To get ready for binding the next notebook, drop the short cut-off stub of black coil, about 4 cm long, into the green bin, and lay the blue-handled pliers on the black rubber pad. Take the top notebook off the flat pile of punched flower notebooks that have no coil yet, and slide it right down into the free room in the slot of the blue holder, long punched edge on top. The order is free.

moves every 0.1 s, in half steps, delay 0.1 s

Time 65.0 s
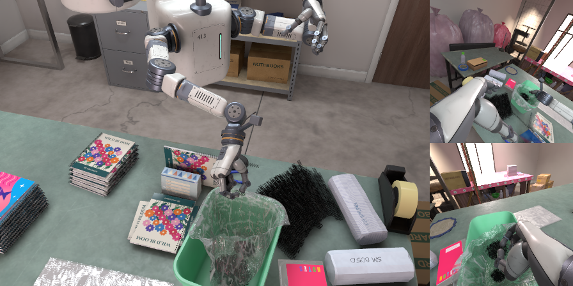C541 R514687406542576450424500435001t517534606i519556608m506545563r490543557l478542552e457642484 L561625509438559449435496576096t515512623i521394624m504394625r487393622l472396602e593655584

Rm500500503r500499502l500499501
Rm500499503l501499502
R502500501m500499503r500499503
R504502501
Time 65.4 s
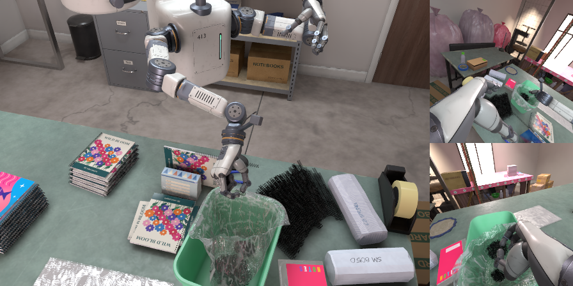C541 R514687406542575450424500435001t518534606i519556609m506544566r490542558l478541553e457642484 L561625509438559449435496576096t515512623i521394624m504394625r487393622l472396602e593655584

hold
R500500500
hold
Rm500500501l500500501
Rt500501501i500498501m500500502
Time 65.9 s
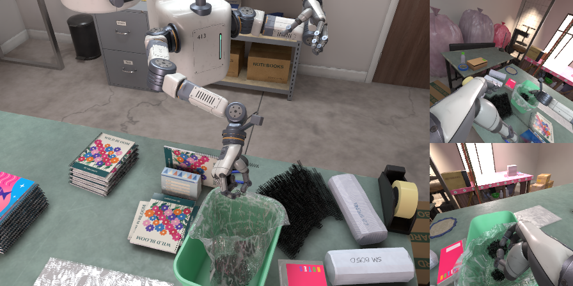C541 R515687406542576450424500435001t518534606i519556609m506544567r490541560l479540554e458642484 L561625509438559449435496576096t515512623i521394624m504394625r487393622l472396602e593655584

Rt501494509i498508511m499498512r500500501
Rt498479517i499527517m498509536r500500502l500500501
Rt494466516i502543513m499536552r500498503l500500502
Rt498462508i503539504m499559544r500499505l500500503
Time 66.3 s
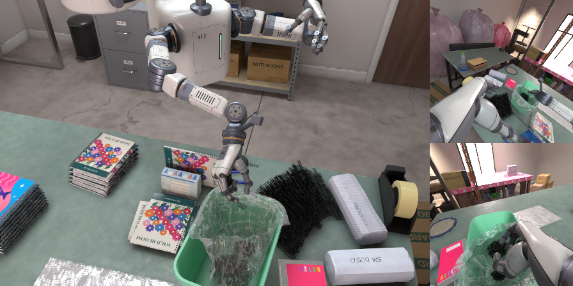C541 R515687406542575450424500435022t518522619i517573624m506544592r490541561l478540555e458642484 L561625509438559449435496576096t515512623i521394624m504394625r487393622l472396602e593655584

Rt500473501i506523499m501549523r500499503l500500502
Rt501487499m502527505r500500502l500500502
Rt500495499i503502500m501514500r500500501
Ri501501499
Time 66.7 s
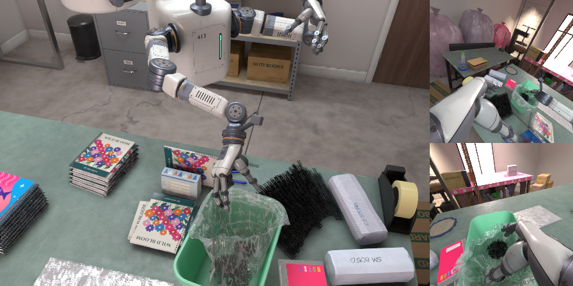C541 R515687406542575450424500435096t516489623i523605625m506599626r490540565l478540558e458642484 L561625509438559449435496576096t515512623i521394624m504394625r487393622l472396602e593655584

Rl501499502
hold
Ri500503499l500499501
R480500508503502497500t500511501i500490500m500488500
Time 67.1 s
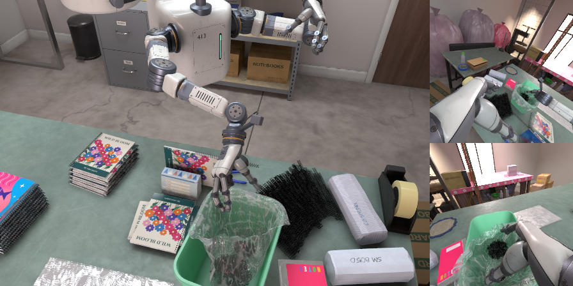C541 R515687406542575450424500435096t515488623i523602626m506606626r490540566l479539560e458642484 L561625509438559449435496576096t515512623i521394624m504394625r487393622l472396602e593655584

R440498524510508493500
R410496535516514491500t500514501i500490500m500489500
R401496538520516490500t500512500i500491499m500489499
R401496540520516490500t500512500i500489500m500489500
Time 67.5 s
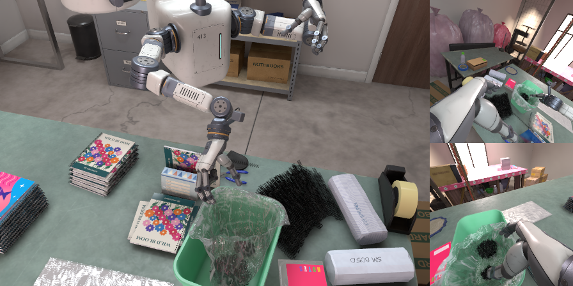C541 R501687412543577453419509441077t515501625i523592626m506594626r490540566l478539560e446640483 L561625509437559449435496576096t515512623i521394624m504394625r487393622l472396602e593655584

R403496539519514492500t500512500i500489500m500488500
R403498538519514492500t500511500i500488500m500488500
R403500538520514490500t500510500i500488500m500488500
R405504537522516489500t500509500i500489500m500488500
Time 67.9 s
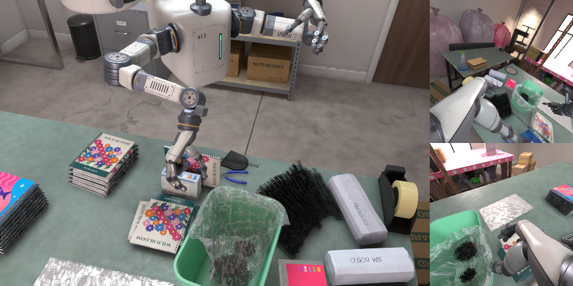C541 R480686420543580459415522453048t515515625i523577626m506579626r490540566l478539560e426639487 L561625509437559449435496576096t515512623i521394624m504394625r487393622l472396602e593655584

R404512535524518489500t500508500i500495500m500495500
R415524530524520489500t500503500i500497500m500495500
R423536523526520488500t500504500
R438546516526520488500t500502499i500497499m500497499
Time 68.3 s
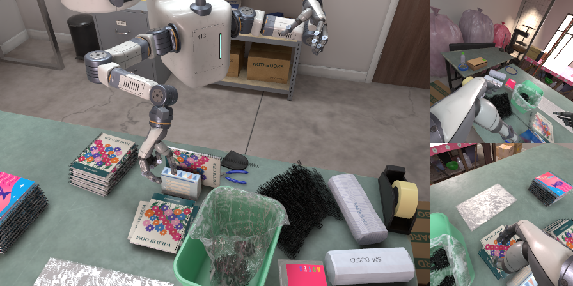C541 R461690428545583467412536470032t515523625i523569626m506570626r490540566l478539560e410641494 L561625509437559449435496576096t515512623i521394624m504394625r487393622l472396602e593655584

R445552512526522488500t500501500i500499500m500499500
R454558507526522488500t500501500
R459562504525520486500
R463564503525520486500
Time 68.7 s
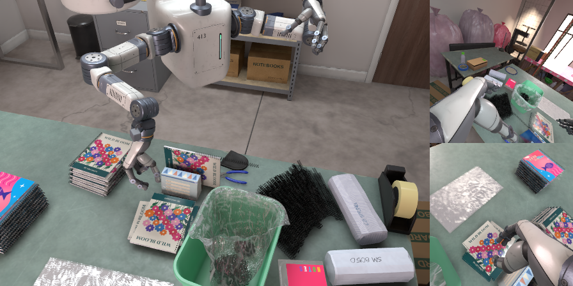C541 R450701430549584475413549492028t515525624i523568626m506568625r490540566l478539560e406644497 L561625509438559449435496576096t515512623i521394624m504394625r487393622l472396602e593655584

R463566503526520488500
R468568503524520489500
R470572503522518489500
R475574501516512491500e517516487
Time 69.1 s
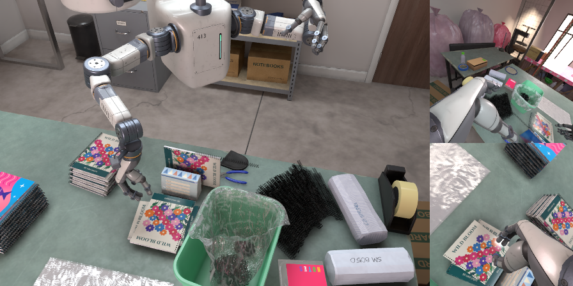C541 R442716431554583483419556515028t515526624i523568626m506568626r490540566l478539560e407648496 L561625509438559449435496576096t515512623i521394624m504394625r487393622l472396602e593655584

R489572499507506496500
R496552499
R500524500
hold
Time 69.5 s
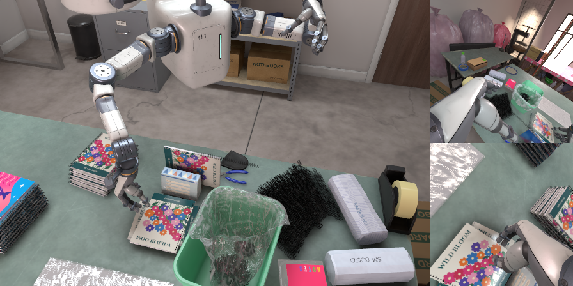C541 R440729432556582485421558521028t515526624i523568626m506568626r490540566l478539560e410652494 L561625509438559449435496576096t515512623i521394624m504394625r487393622l472396602e593655584

hold
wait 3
R498498501
hold
hold
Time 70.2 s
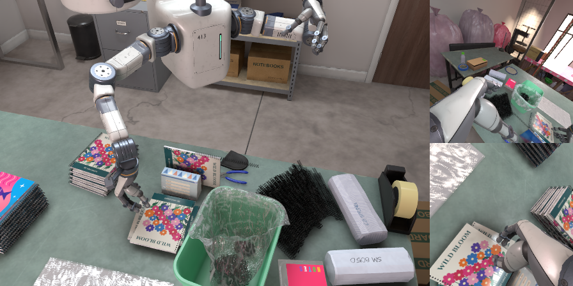C541 R440729432555582485421557521028t515526624i523568626m506568626r490540566l478539560e410652494 L561625509438559449435496576096t515512623i521394624m504394625r487393622l472396602e593655584

hold
R499516498
R501530496
R501532496
R501526498
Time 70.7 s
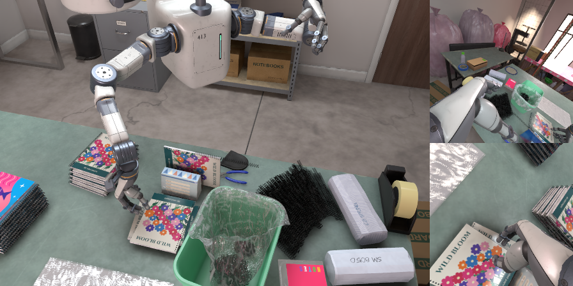C541 R440732431555582485421557521028t515526624i523568626m506568626r490540566l478539560e412653493 L561625509438559449435496576096t515512623i521394624m504394625r487393622l472396602e593655584

R506516498
R511510497
R519504494
R525502493
